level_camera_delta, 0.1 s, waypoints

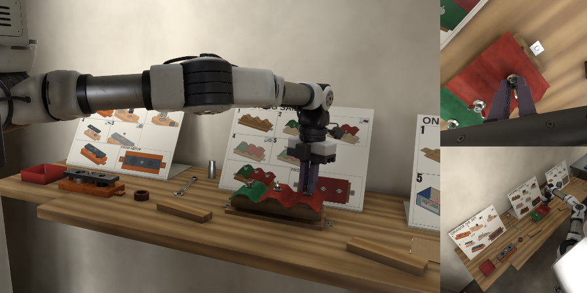R 228 306 913, -1 100 -1, 67 0 -74, 12. Base. Camera 396, 1 22 97, 100 -3 0

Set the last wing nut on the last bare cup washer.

R500500500500500499518 B500500500
